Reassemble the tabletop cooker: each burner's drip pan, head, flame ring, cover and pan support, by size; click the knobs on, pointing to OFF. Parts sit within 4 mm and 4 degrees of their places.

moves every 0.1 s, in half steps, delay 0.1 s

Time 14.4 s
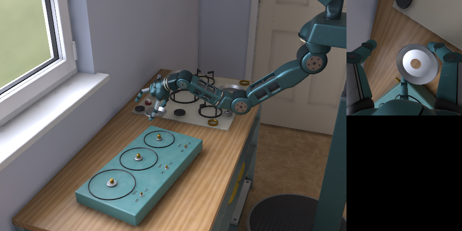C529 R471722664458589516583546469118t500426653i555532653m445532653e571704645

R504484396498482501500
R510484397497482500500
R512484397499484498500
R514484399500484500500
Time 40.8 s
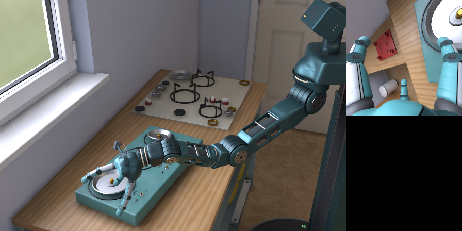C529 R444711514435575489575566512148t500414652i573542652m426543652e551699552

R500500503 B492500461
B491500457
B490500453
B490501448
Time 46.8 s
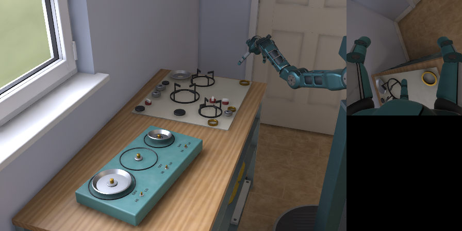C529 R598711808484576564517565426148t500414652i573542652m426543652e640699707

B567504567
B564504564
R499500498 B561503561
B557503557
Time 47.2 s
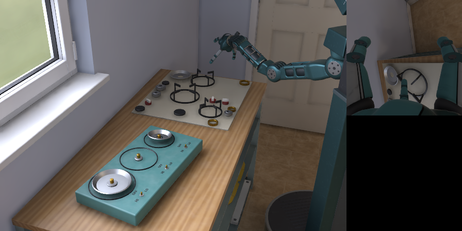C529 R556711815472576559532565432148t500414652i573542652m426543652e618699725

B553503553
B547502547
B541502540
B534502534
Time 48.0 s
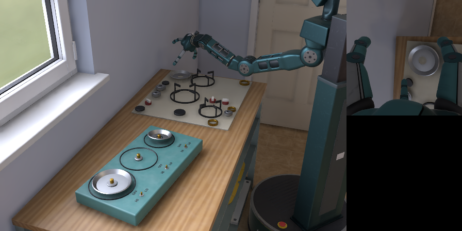C529 R507711813459576551548565441148t500414652i573542652m426543652e591699739

R504498499
hold
hold
hold
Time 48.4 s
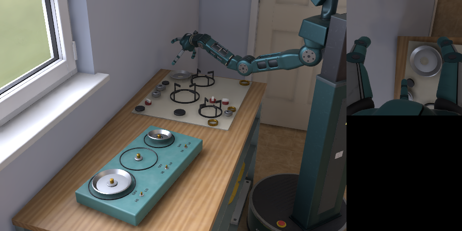C529 R507711814458575551547566441148t500414652i573542652m426543652e592699739

hold
hold
hold
hold
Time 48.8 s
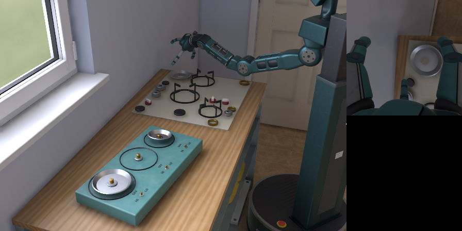C529 R507711813458576551548566441148t500414652i573542652m426543652e592699739

hold
R497516500
R493536497
R487560495
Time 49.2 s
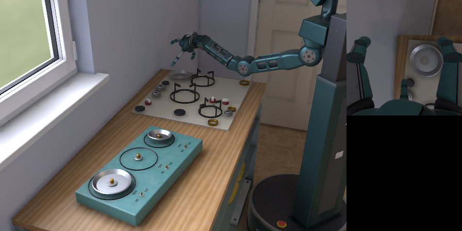C529 R506715813458576550548565441148t500414652i573542652m426543652e592700739

R485574496
R489572498
R497558500
R502542499
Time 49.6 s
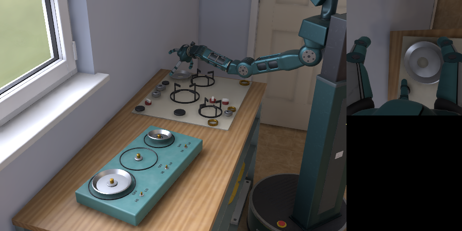C529 R504730812458576550548565441148t500414652i573542652m426543652e592702738

R502528499
R500514500
hold
hold
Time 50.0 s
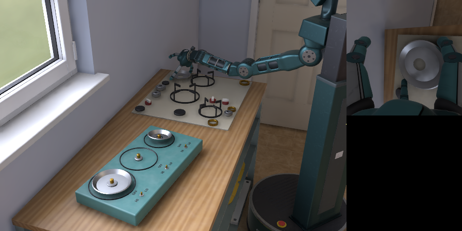C529 R504734812458576550548566441148t500414652i573542652m426543652e592702737

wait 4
Ri499499500m501499500
Ri491495503m509495503
hold
Ri491495503m509495503
Ri491495503m509495503
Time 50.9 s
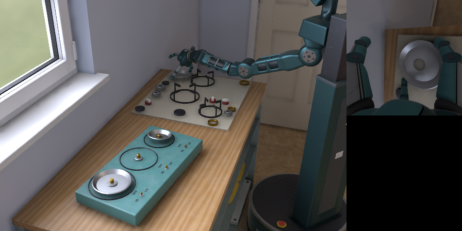C529 R504734812458576550548565441145t500415652i568539655m432539654e592702737

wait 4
R500472500
R498442497
R489428478500496500500
R477434455500492500500
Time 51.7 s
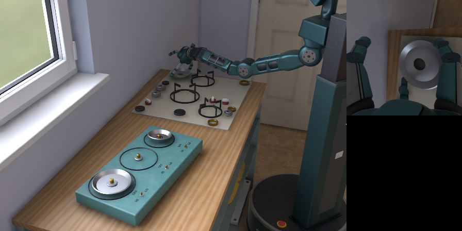C529 R503726812458576550548566442145t500415652i568539655m432539655e591701737

R463458428500488500500
R453482411500484500500
R451496405500484500500
R451496405500484500500
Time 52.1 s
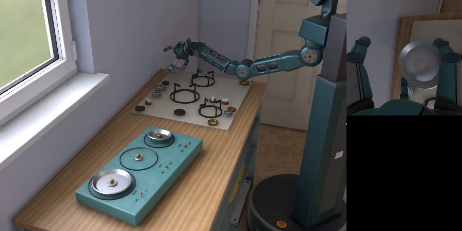C529 R494718795453575546554566447145t500415652i568539655m432539655e588703729

R451494405500482500500
R451494405500482500500
R453494403500484500500
R458496400500484500500
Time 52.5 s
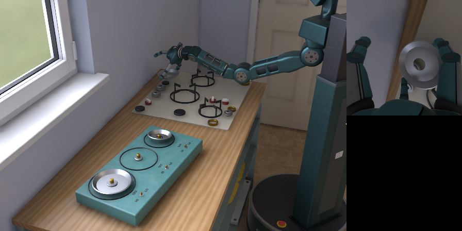C529 R483717774448575540560566454145t500415652i568539655m432539655e584702720

R465496400500482500500
R468496397498482501500
R472496397498482501500
R475494397500482500500
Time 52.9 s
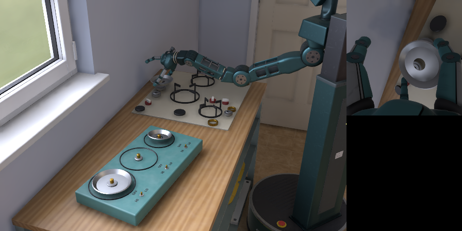C529 R475716751443575532565566462145t500415652i568539655m432539655e582703711

R479494395500484500500
R480494394500484500500
R483496394499482498500
R484496396499482498500
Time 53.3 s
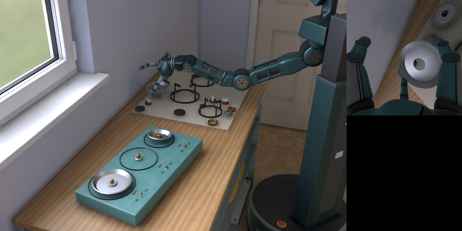C529 R470716727439575525570566471145t500415652i568539655m432539655e580702701

R487496393500482500500
R492496393498484501500
R497496394498484501500
R502496393500482500500
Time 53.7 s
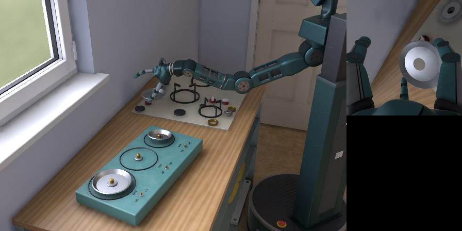C529 R467715703436575517573566480145t500415652i568539655m432539655e580702691

R506496392500482500500
R510494394500484500500
R513494395500484500500
R513494395500482500500
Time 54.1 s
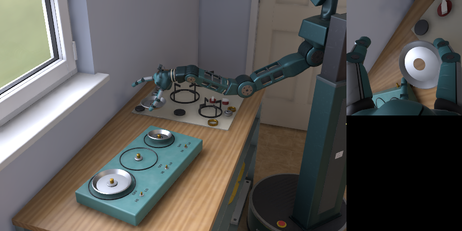C529 R468714679435575509575566490145t500415652i568539655m432539655e582703682

R516496395499482498500
R517496394499482498500
R521496396500482500500
R526494395498484501500
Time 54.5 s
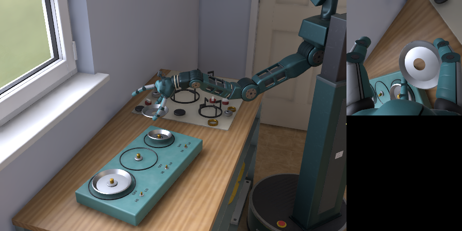C529 R472713655435576500576565500145t500415652i568539655m432539655e583702672

R532494398498484501500
R537496397500482500500
R539498400500482500500
R542494401500482500500
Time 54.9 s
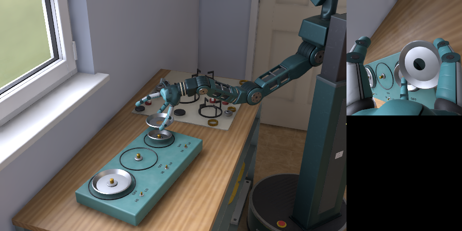C529 R479713632435575491575566510145t500415652i568539655m432539655e587702663

R543494402499484498500
R544494404499484498500
R544496404500482500500
R542496408500484500500
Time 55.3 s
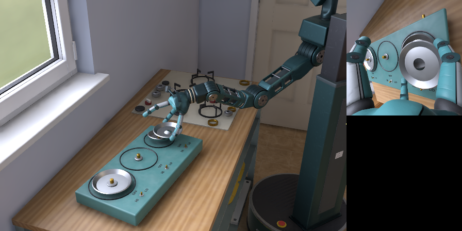C529 R488712610437576483573565519145t500415652i568539655m432539655e592702655

R533496427500488500500
R524496448500490500500
R511496475
hold
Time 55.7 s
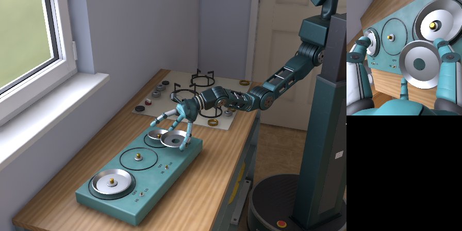C529 R495711595438575478571566526145t500415652i568539655m432539654e594699650

hold
hold
B498500498
B495500492
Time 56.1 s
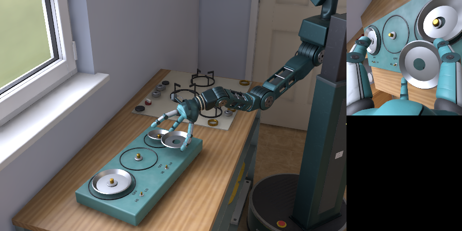C529 R495711596438575478571566526145t500415652i568539655m432539655e594699650

B489500484
B483500477
B478500472
R502500499 B474500466
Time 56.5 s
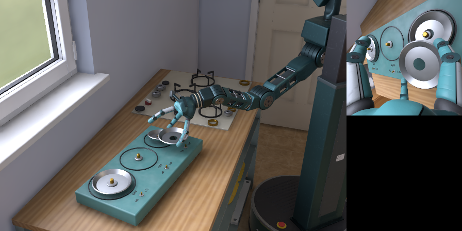C529 R491711605437575483573566519145t500415652i568539655m432539655e595699650

B469501458
B465501452
R500498500 B461501446
R502498499 B458501440
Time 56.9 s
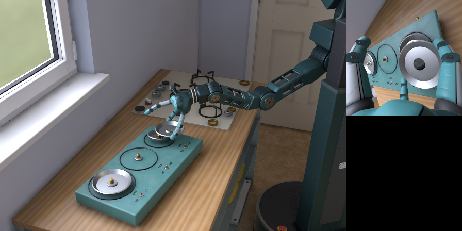C529 R487711622435575494575566507145t500415652i568539655m432539655e597700649

B456502433
R500500500 B454502428
R500500503 B452502425
B451502423
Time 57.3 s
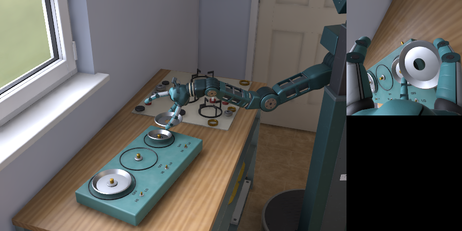C529 R487711644435575509575566490145t500415652i568539655m432539655e600700646

B451502421
B451503420
B452503421
B454503425
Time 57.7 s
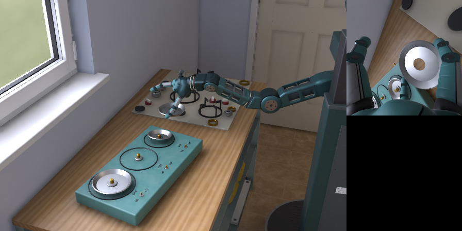C529 R492711668439575524570566472145t500415652i568539655m432539655e602700643

B456502429
B459502433
B462502437
B466502444
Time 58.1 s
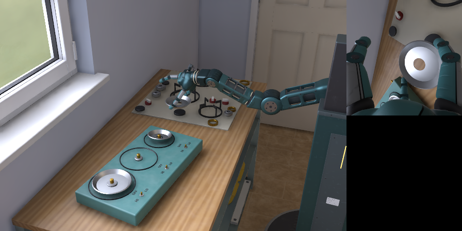C529 R501711688445575536563566458145t500415652i568539655m432539655e603700640

B470501452
R500500500 B475501459
B480501467
R500498500 B485501475
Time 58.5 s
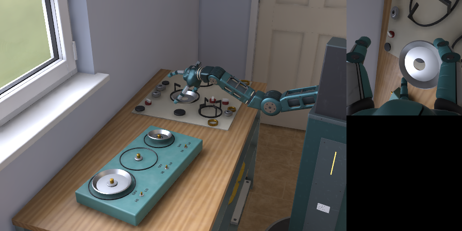C529 R508711698451575543557566450145t500415652i568539655m432539655e603700638

R500498500 B491500484
R499498498 B496500493
B493500504
B482500519
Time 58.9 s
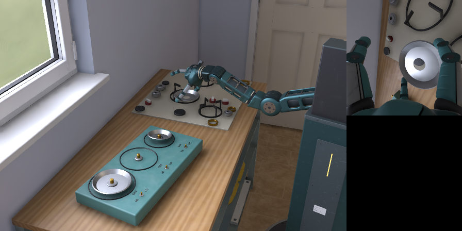C529 R508711699451576544556566449145t500415652i568539655m432539655e602699636

B468499536
R493500487 B455498551
B446497559
R498498494 B442497564
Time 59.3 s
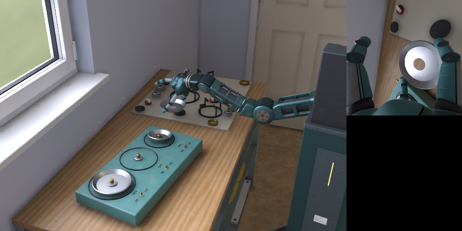C529 R485711661446576537562565457145t500415652i568539655m432539655e587700611

B442496565
R503496500 B445496563
B450497554
B460498541
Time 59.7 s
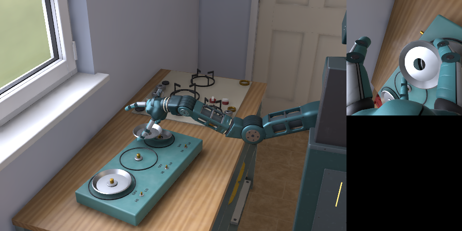C529 R462711605440576527569566469145t500415652i568539655m432539655e571699576

R505498506 B473499529
B488499514
R504498512
hold
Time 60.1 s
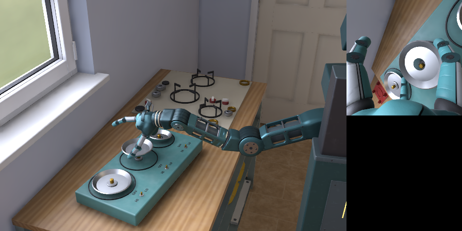C529 R457711588439575523571566473145t500415652i568539655m432539655e568699565

hold
hold
hold
hold
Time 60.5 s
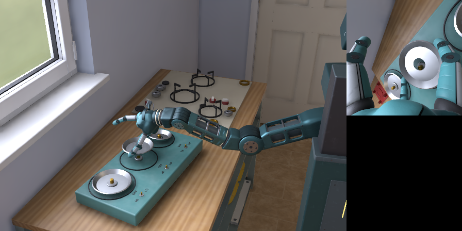C529 R457711589439575523571566473145t500415652i568539655m432539655e568699565

R501500502
hold
hold
R502506482 B500500500
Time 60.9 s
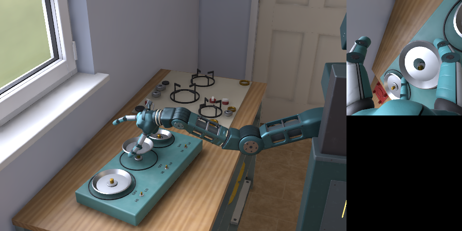C529 R457711589439575523570566473145t500415652i568539655m432539655e568699565

R504514468
R504520475
R501520492
R500522500
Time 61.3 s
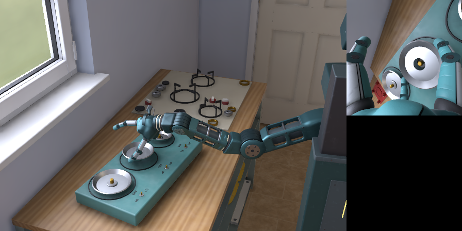C529 R458715584439575523570566473145t500415652i568539655m432539655e569702563

R501522502
R503522500
R502518499
R500512500
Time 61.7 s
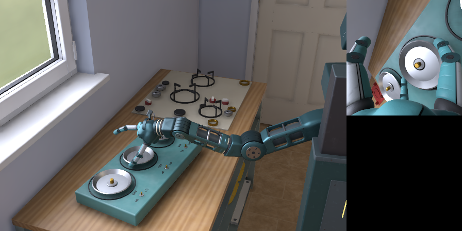C529 R458720584439575523570566473145t500415652i568539655m432539655e570704563

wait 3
Ri496498501m504498501
R500498500i500500501m500500501
Rt500499500i501500500m499501500
R502498499t500498499i501501499m499501499
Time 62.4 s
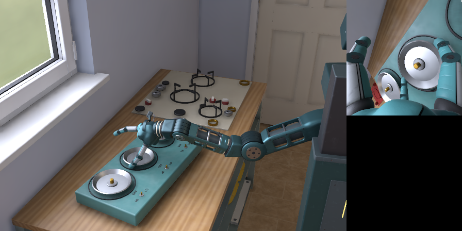C529 R458720584439575523570566473146t500415652i569540655m431540655e570704563

R502498499t500497499i502501499m498501499
R500496500i502501499m498501499
R500484500m498501499
R500476500
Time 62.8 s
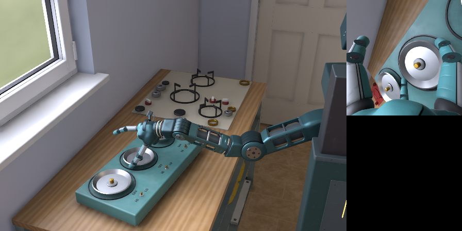C529 R458719584439576523571565473148t500411651i570541654m430541654e569703563

R500482500i503501499m497501499
R500492500t500501500i503502498m497502498
Ri504502498m497502498
Rt500501500
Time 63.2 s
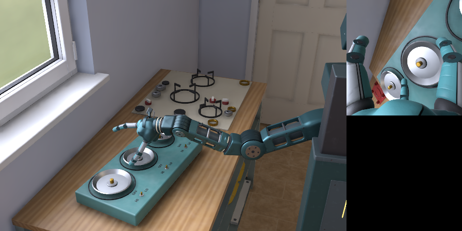C529 R458716584439576523571566473148t500412651i573542652m427542652e569703563

Rm498501499
R504498505t500506502i498499501m505497501
R515488528498506497500t500512501i493496501m509495501
R529478558495512494500t500514501i490494501m509495501
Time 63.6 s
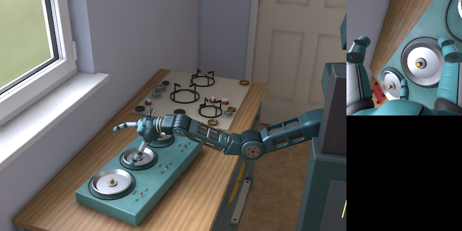C529 R459715587440576524571565471147t500418653i572542652m430540652e569703564

R542480578493516490500t500511500i489494500m510494500
R547492589492518489500t500508500i490494500m511494500
R548498594492518489500t500505500i491495500m510494500
R548498594493520487500t500504500i490494500m511494500
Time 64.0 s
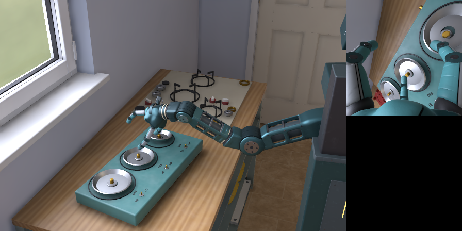C529 R469713606449582526571557459118t500431653i559534653m443533652e570703572

R549496593495520489500t500505500i490494500m511494500
R551496591493520490500t500507500i490494500m511494500
R554496592492520489500t500508500i490494500m511494500
R557496590492520489500t500509500i490494500m510494500
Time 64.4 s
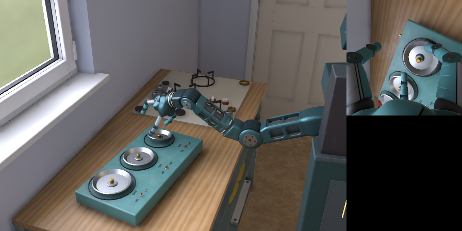C529 R481712626460587529568549445094t500439653i546527653m456525652e572701582

R563498585492520489500t500509500i490494500m510494500
R566496581490520490500t500509500i490494500m510494500
R569496579490520490500t500508500i491495500m504498500
R572496579490520490500t500511500i495497500m504498500
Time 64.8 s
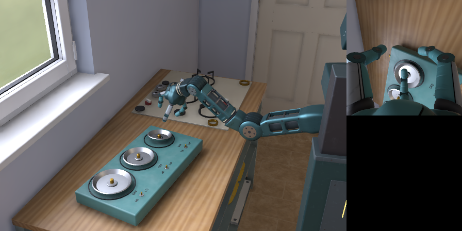C529 R496712645471592527562539432069t500450653i535520653m467519652e575699592

R575498577489520491500t500512500i496498500
R575496574489520491500t500504500m501499500
R576496571490520490500t500503499i493496498m507496498
R579496569489522488500t500503500i499500500m501500500
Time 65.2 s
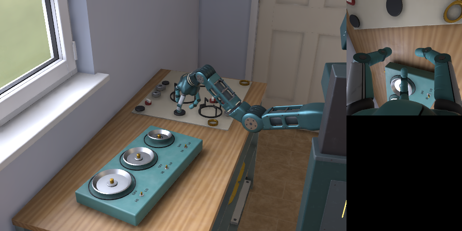C529 R513711661482596523553529420058t500459653i530517652m469518652e580696603

R584498565487522489500t500504499i497498499m503498499
R586498561487522492500t500509498i492496497m508496498
R588498557488522494500t500501500i502501500m499501500
R591496555487520495500t500500501m496502501
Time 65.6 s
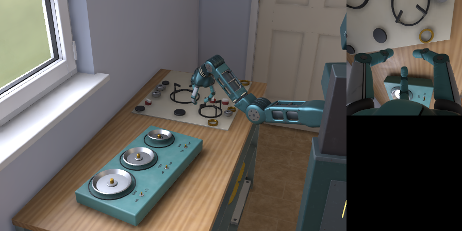C529 R533711674491598515540518410044t500466651i525514650m475514651e586694613

R592496552485520493500
R593496551487522492500
R591496548488522494500
R589498545487520495500
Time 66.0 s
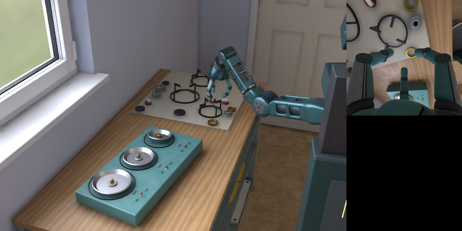C529 R553711685497600506525507403054t500464652i530518652m470518652e594690622

R570498536489516495500
R548498525492512496500
R524500512
hold
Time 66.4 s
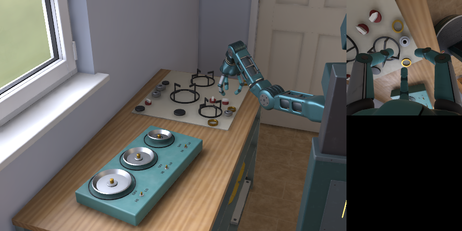C529 R565710691499600499516500401054t500464652i530518652m469518652e600687627

hold
hold
R500522500502498499500
R500550500502496499500
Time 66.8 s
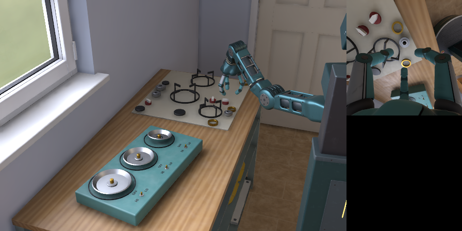C529 R565712691500600500517500401054t500464652i530518652m469518652e600689627

R500578497500494500500
R502594499500494500500
R503594500
R500580500
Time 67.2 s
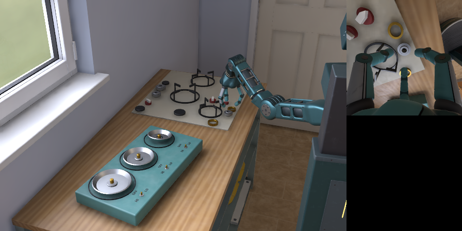C529 R565731691500600500520500402054t500464652i530518652m469518652e602700623

R499558498
R499538498
R500518500
hold
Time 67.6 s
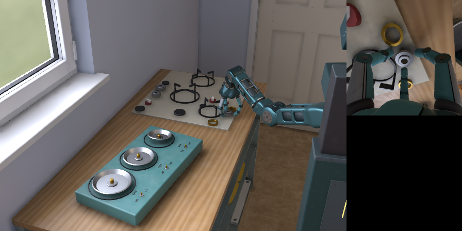C529 R565740691500600500520500402054t500464652i530518652m469518652e603705622

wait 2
Rt500503500i498499500m502499500
Rt500508500i494496500m506496500
Rt500512500i490494500m510494500
Rt500512500i490494500m510494500
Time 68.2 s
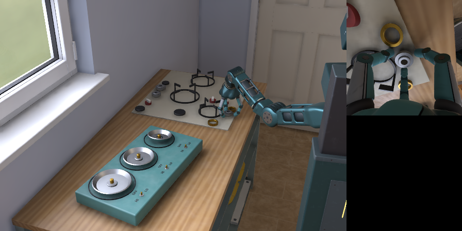C529 R565740691500600500520500402046t500470653i527516652m473516652e603705622

Rt500506500m510494500
Rt500503498i496497498m504498498
Rt500508496i490494495m509495495
Rt500512494i486492492m514492492
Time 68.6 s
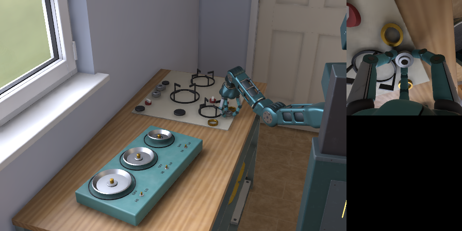C529 R565740691500600500520500402039t500473653i524514653m476514653e603705622

R500496500t500511495i486492493
R500470500
R496444498m513493494
R481430487500496500500
